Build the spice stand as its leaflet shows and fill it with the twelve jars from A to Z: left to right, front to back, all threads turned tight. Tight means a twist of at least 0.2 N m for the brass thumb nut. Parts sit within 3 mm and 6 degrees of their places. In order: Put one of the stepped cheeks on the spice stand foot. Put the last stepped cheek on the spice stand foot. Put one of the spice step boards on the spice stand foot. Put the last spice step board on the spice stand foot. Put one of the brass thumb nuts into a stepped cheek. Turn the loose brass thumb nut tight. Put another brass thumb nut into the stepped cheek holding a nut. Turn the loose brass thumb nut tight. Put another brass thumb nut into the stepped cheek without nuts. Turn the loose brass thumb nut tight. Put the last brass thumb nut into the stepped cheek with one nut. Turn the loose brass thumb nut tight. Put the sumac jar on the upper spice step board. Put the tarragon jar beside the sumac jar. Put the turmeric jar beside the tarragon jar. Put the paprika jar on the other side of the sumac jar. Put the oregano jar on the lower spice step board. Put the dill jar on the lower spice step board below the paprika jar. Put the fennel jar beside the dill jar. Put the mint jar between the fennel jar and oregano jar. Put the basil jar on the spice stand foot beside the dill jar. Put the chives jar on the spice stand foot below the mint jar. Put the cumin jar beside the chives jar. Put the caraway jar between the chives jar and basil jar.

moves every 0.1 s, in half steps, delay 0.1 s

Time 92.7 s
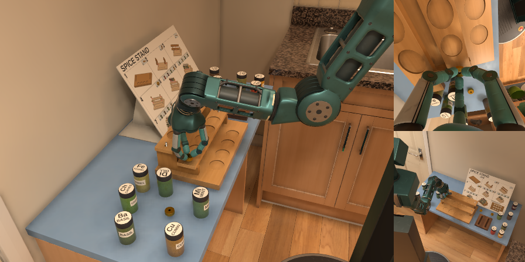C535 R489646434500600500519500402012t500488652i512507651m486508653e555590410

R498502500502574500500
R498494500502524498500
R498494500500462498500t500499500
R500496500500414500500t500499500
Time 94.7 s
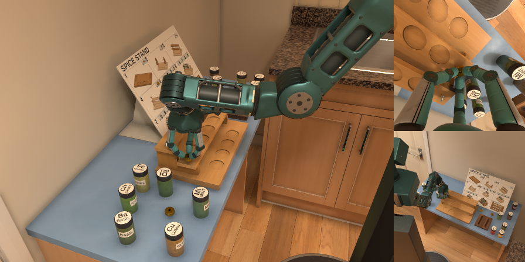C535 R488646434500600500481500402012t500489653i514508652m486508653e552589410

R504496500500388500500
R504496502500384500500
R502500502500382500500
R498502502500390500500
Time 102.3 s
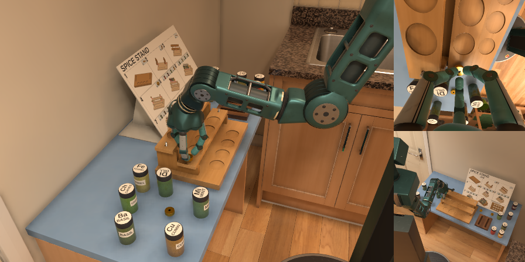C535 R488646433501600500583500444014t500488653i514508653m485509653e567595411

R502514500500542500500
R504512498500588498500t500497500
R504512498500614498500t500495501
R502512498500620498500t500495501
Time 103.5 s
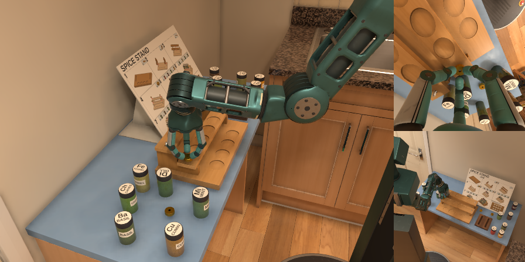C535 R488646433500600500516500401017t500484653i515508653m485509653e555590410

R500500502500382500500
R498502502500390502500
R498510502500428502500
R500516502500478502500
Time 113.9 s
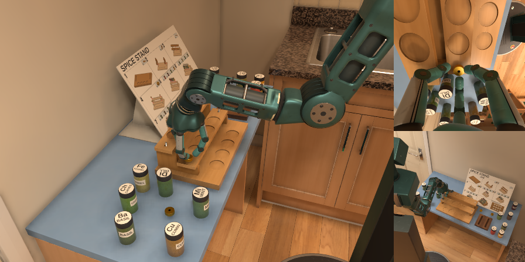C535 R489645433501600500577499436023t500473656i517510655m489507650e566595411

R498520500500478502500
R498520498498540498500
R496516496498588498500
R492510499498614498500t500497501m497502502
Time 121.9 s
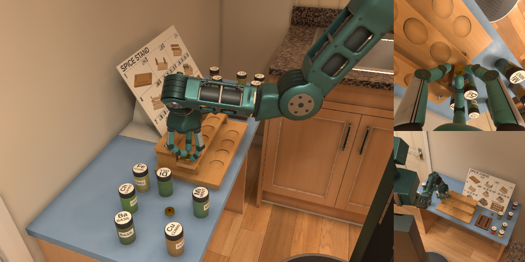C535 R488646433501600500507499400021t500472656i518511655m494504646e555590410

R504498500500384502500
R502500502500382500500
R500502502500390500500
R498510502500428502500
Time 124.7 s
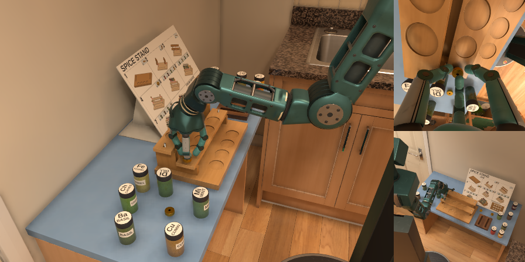C535 R489648433499600501578501437019t500475656i518511655m493504646e567595410

R492508501498614498500
R494504503500620498500t500499500
R498502502502622498500t500499500
R500500502502614498500
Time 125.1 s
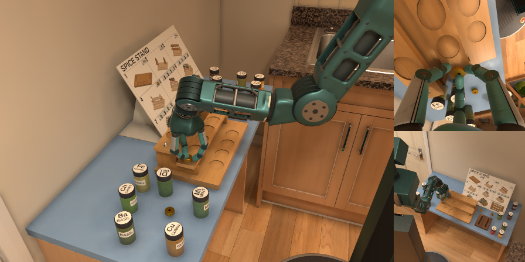C535 R488648433500600499508499400020t500472656i518511655m495503644e556591410

R500492502502574498500
R500484502502532498500
R500486500
hold
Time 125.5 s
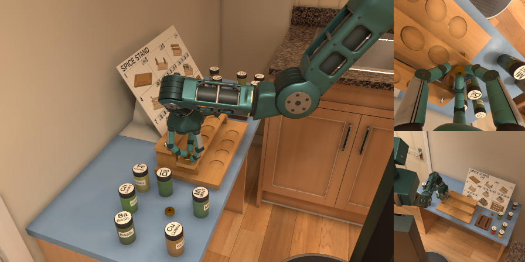C535 R488646433500600500475500403022t500471656i518511655m493504646e550587410

R502498500
hold
R500500500500498500500t500509496i499500497m489506506
R500500500500486500500t500506496i502501497m487508506
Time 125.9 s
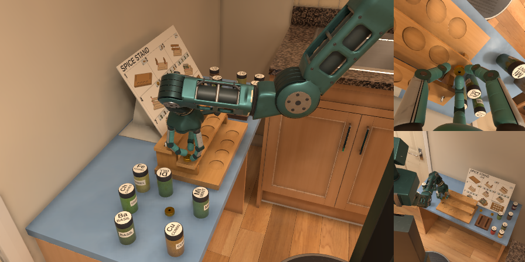C535 R488646433500600500476500403022t500472656i518510654m491505647e550587410

R500500500500470500500
R500500500500450500500i503502500
R500500500500434500500
R502500500500424500500
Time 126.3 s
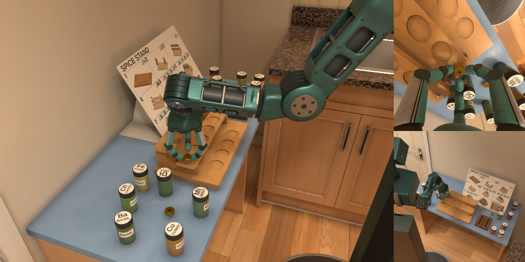C535 R488646433501600500508500400029t500477653i520512652m480511652e555590409

R502502500500428500500
R500506502500454500500
R500514500
R500518500500496502500
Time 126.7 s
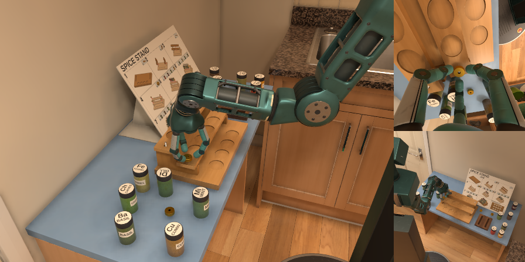C535 R488647434501600501541500409030t500477653i520512652m480511652e560593410

R500520500
R500512500
hold
hold
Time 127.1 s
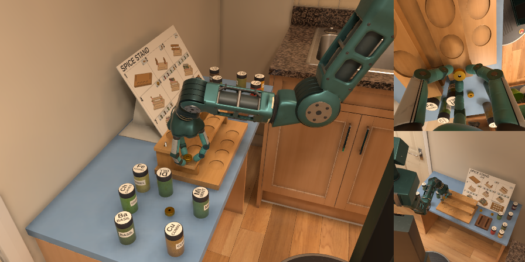C535 R488650433500600501542501409030t500477653i520512652m480511652e561593410

Rt500505500i496497500m504498500
hold
R500500500500502500500t500505500
Rt500501500i495497500m499500500
hold
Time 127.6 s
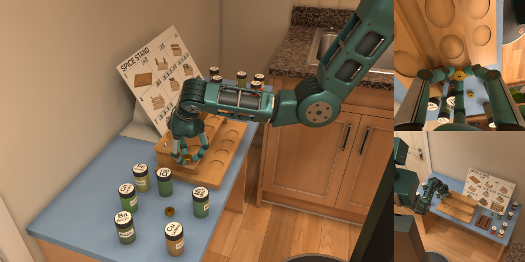C535 R488650433500600501541501409023t500481653i517510653m482510653e561593410

R500502500500504500500t500506498i493496497m507496497
R500502500500514500500t500517492i482490489m520489489
R498502500500526500500t500525486i473484480m529483481
R498500500500534500500t500520489i478487485m524486485
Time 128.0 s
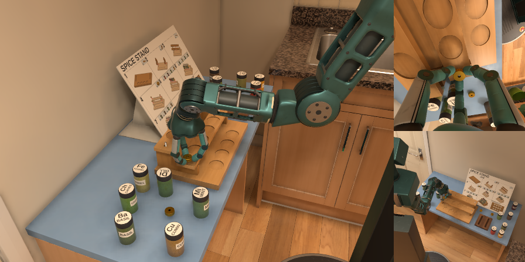C535 R489650434500600501537501407020t500482653i515509652m483510652e561593410

R498500500500536500500t500517491i480488487m522487487
R500498500500536500500t500519489i477487484m525485484
R498498500500536500500t500522488i474485482m527484482
R498500500500538500500t500521489i476486483m526485483
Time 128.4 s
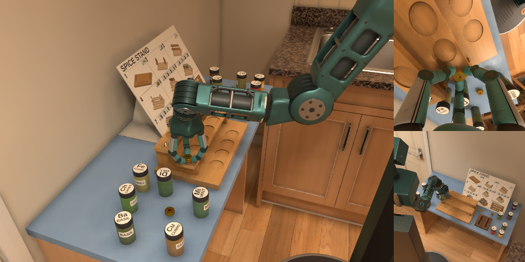C535 R489650434500600500511500401018t500483652i514508652m483510652e555591409

R498498500500536500500t500517492i480488487m522487487
R498498500500522500500t500519489i477487484m525485484
Rt500522488i475485482m528484482
Rt500521489i476486483m526484483
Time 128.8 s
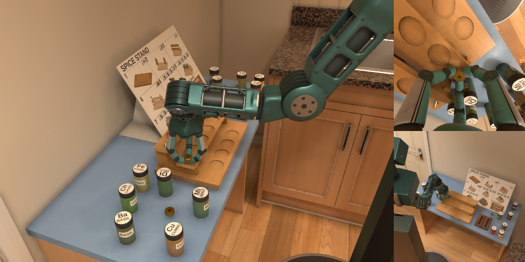C535 R489650433500600500491500400018t500483652i514508652m483510652e553589410

Rt500521488i475485482m527484482
Rt500517491i479488486m522487486
R498500500t500506497i492496496m508495496
Rt500499500i501500500m499500500
Rt500499500
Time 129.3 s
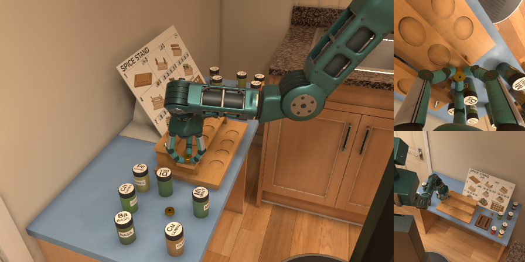C535 R489650433500600500491500400020t500482652i515509652m483510652e552589410

R498500500500498500500t500499500i501501500m498501500
Rt500498500m498501500
R500500500500496500500t500497500i502501500m497501500
R502500500500484500500i501501499m499501500
R502500500500472500500
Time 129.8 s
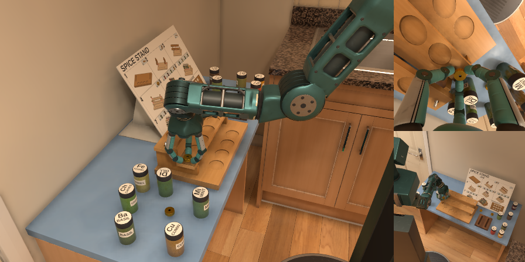C535 R488650434500600500493500400026t500479652i518510653m480511652e552589410

R502502500500466500500
R500502500500466500500t500499500i502501500
R500500500500466500500
R500500500500464500500t500499500
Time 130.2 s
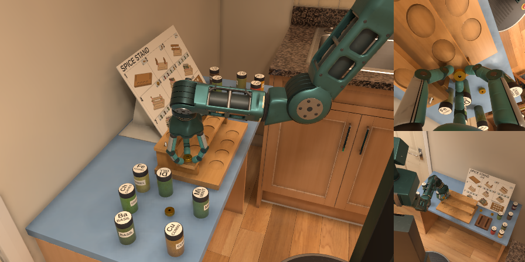C535 R488650434500600500517500402028t500478652i519511652m480512652e557591409

R500500500500464500500
R500500500500466500500
R502500500500480500500
hold
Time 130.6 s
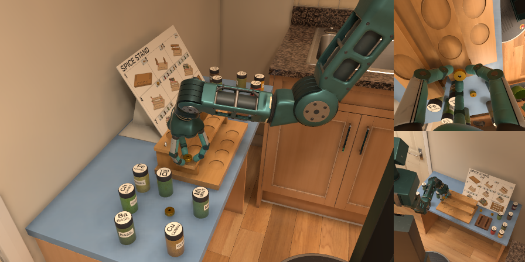C535 R488650434501600500541500409029t500477652i520512652m480512652e561593410

hold
R498500500500500500500
Rt500502500i499499500m502499500
Rt500505500i497498500m503498500
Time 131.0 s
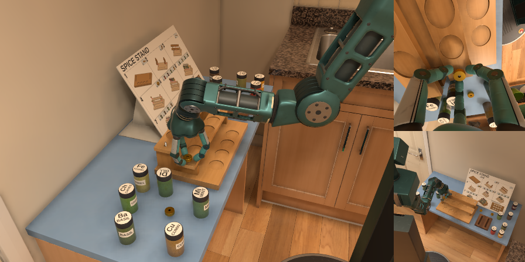C535 R488650434500600500541500409029t500477652i520512652m480511652e561593410

R500500498
Rt500505500i497498500m504498500
Rt500505500i497498500m504498500
R500500500500502500500t500501500i499500500m501500500
R500502500500504500500t500510495i488493494m512493494
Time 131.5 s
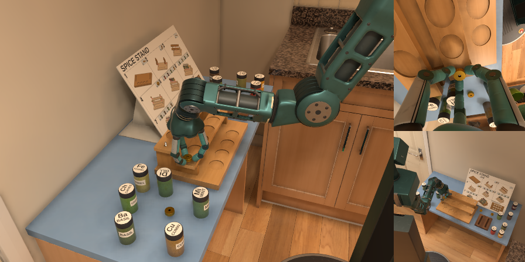C535 R488650433500600501541500409022t500482653i518510653m483510653e561593410

R500502498500514500500t500519489i477487485m523487484
R500500498500526500500t500525485i470483478m530483478
R500500500500534500500t500523486i471484480
R500498500500536500500
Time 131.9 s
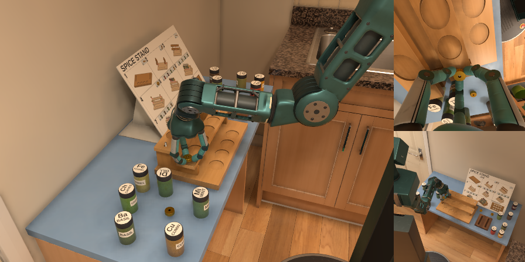C535 R488650433500600500532500405018t500484652i516509651m484509652e559592409

R500498498500536500500
R498498498500536500500
R498498500500538500500
R498498500500536500500
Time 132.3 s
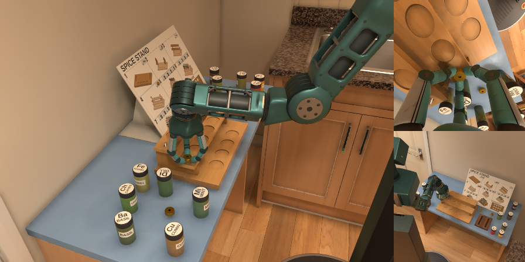C535 R488650433500600500504500400018t500484651i515509651m484509652e554590409

R498498500500522500500
hold
hold
Rt500517491i478488487m523487486
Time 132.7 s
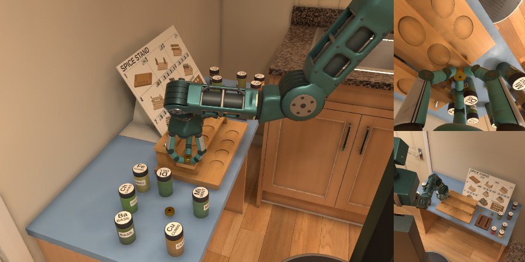C535 R488650433500600500491500400019t500484652i516509651m484509652e552589410

Rt500506497i492496496m508495496
Rt500499500i501500500m499500500
R500500500500498500500t500499500
Rt500499500i501500500m499501500
R500500500500496500500t500498499i501500499m498501499
R500500500500484500500i501501499
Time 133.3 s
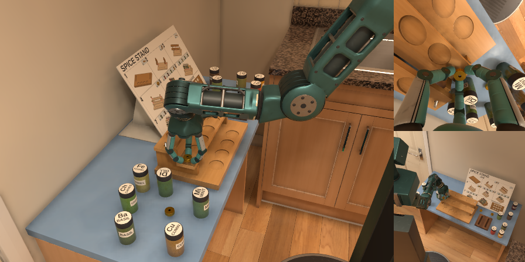C535 R488650433500600500492500400024t500481652i518511652m482510652e552589410

R500500500500472500500m499501500
R500500500500466500500
R502500500500464500500
R502502500500464500500t500499500
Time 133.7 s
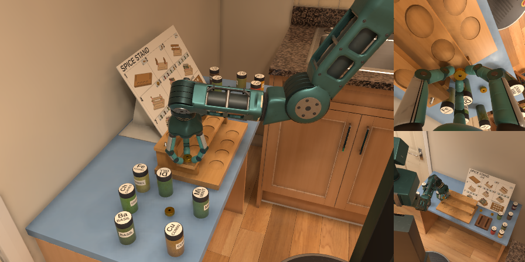C535 R488650433500600500511500401026t500480651i519511651m481511652e555590409

R500502500500464500500t500498501i500500501
R500500500500466500500
R500500500500468500500t500498501i501500501m499500500
R500500500500478500500
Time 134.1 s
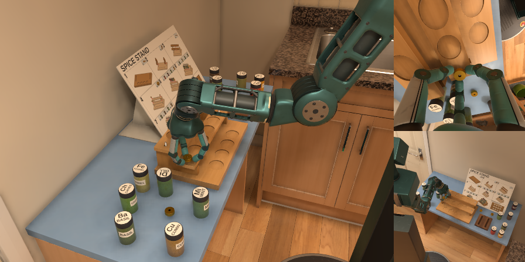C535 R488650433500600500535500406027t500478652i519511652m481511652e559592410

hold
Rt500499500
hold
Rt500502501i499499501m501499501
Rt500504501i497498501m503498501
Ri496498500
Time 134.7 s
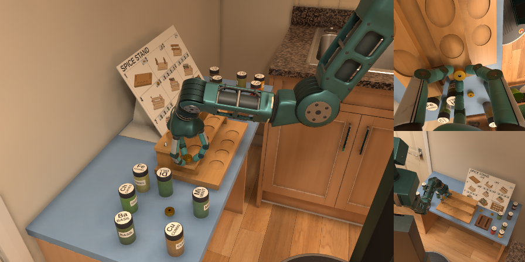C535 R488650433500600500542500409027t500479653i519511653m481511653e561593410

R500502498500502500500t500506500i495497500m505497500
Rt500506499i499499499m501499499
R500502500t500506498i493496497m507496497
R500502500500504500500t500514492i481489489m519489489
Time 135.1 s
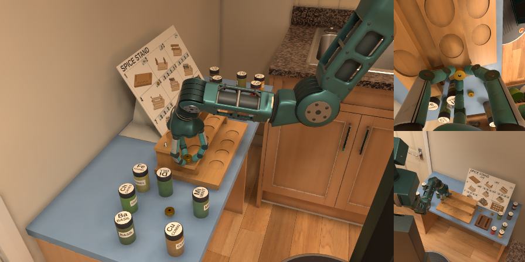C535 R488650433500600500541500409022t500482653i517510653m482511653e561593410

R500502500500514500500t500523487i471483480m530483480
R500500498500526500500t500519489i475486484m524486485
R500500498500534500500t500517491i477487486m521488487
R500500498500536500500
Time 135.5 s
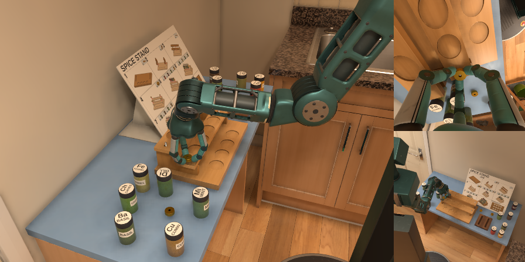C535 R488650433500600500526500404018t500484652i516509652m485509652e558592409

R500500500500536500500t500518490i475486484m522488486
R500500498500536500500t500519490i474485483m524487485
R500500498500538500500t500521488i471483480m527485482
R500500498500536500500t500522487i470483479m528485481
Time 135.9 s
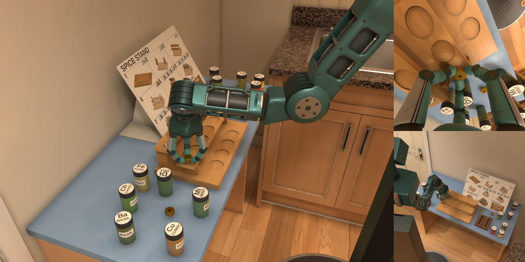C535 R488650433500600500501500400018t500484652i516509652m485509652e554590409

R500500500500522500500t500523486i469482477m529484479
R500500498500508500500i470482478m529484479
Rm529484479
hold
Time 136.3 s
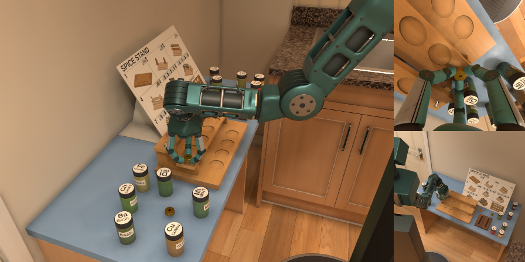C535 R488650433500600500490500400018t500484652i516509652m485509652e552589410

hold
Rt500515492i479488487m520489488
Rt500504499i495497498m505497498
R500500500500498500500t500499500i501500500m499500500
Rt500499500m499501500
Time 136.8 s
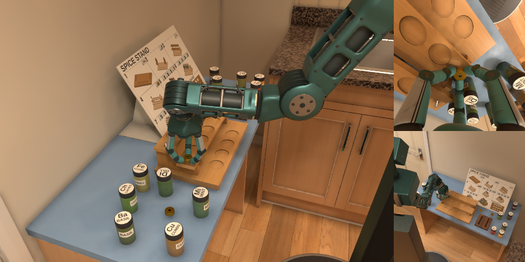C535 R488650433500600500491500400021t500483653i517510653m484509652e552589410

R500500500500498500500t500499499i501501500m499501500
R500500498500496500500t500498499i502501499m498501499
R500500500500484500500t500497499i503502499m497502499
R500500500500472500500
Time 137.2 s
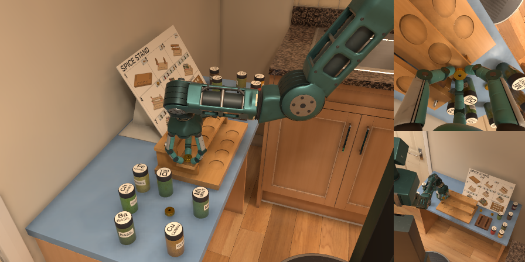C535 R488650433501600500494500400025t500480652i519511652m482510652e552589410

R500500500500466500500t500498500i501501500m499501500
R500500500500466500500i500500501m499500501
R500500500500466500500t500499501
R500500500500464502500t500499501
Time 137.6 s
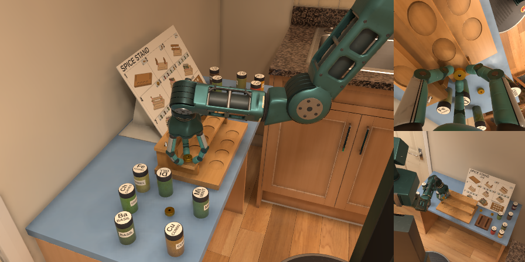C535 R488650433501600500517500401029t500478652i521512652m480512652e556591409

R500500500500464500500
R500500500500466500500t500499500
R500500500500478500500
hold
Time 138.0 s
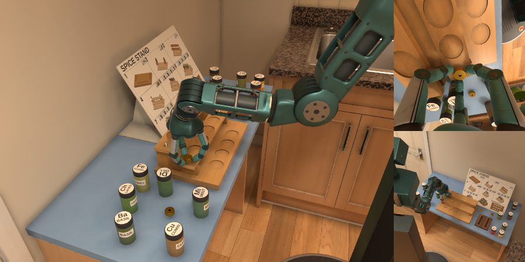C535 R488650433501600500541500409030t500477652i520512652m480512652e561593410

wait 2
Rt500504500i496497500m504498500
R500500500
R500500500500502500500t500504500i495497500m504498500
Rt500505500i499500500m504498500
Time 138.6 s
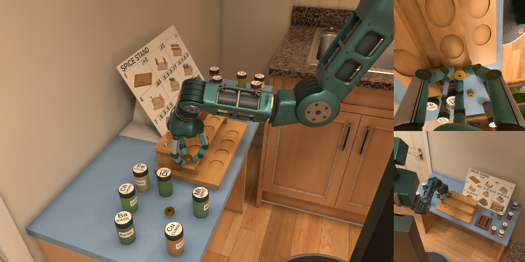C535 R488650433500600500542500409024t500480652i518510653m483510652e561593410

R500502500t500499500m504498500
R500502500500502500500t500504498i493496497m506497497
R500502500500514500500t500513493i481489489m516491490
R500502500500526500500t500520489i474485483m523487484
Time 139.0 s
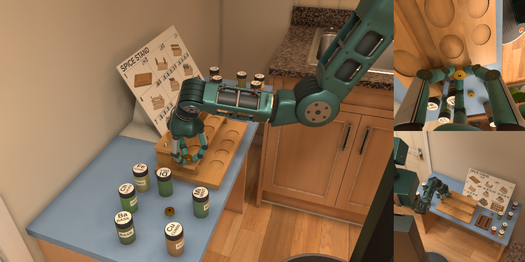C535 R488650433500600500538500407020t500481652i516509652m485509652e560593410

R500500500500534500500t500518491i477486485m521488486
R500500500500536500500i478487487m521488487
R500498500500538500500
R500498498500538500500
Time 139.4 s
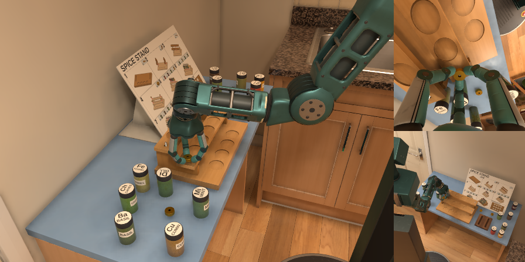C535 R488650433500600500517500401019t500482651i516509652m485509652e557591409

R500500500500536500500
R500500500500534500500
R500498500500522500500t500518491i476486485m523487485
Rt500516492i478487486m521488486
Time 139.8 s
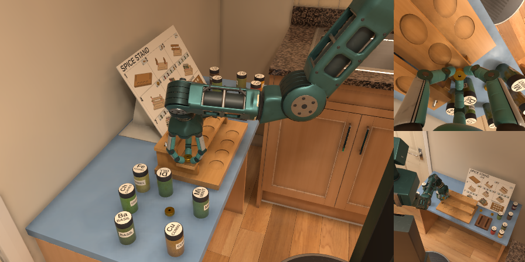C535 R488650433500600500491500400019t500482651i516509652m485509652e552589410

hold
Ri478487487
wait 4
R500498498
hold
hold
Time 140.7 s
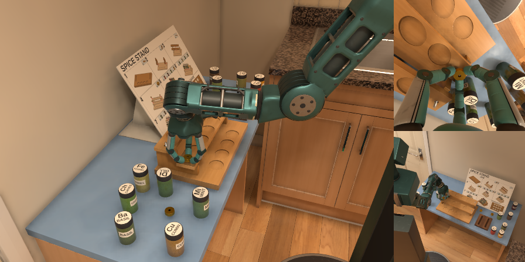C535 R488650433500600500491500400019t500482651i516509652m485509652e552589410

hold
Rt500508496i488493494m511493494
Rt500501500i499500500m501500500
Rt500499500i501500500m499500500
R500498500500498500500t500499500i501501500m499501500
R500500500t500498499i501501499m499501499
R500500500500496500500i501501499m498501499
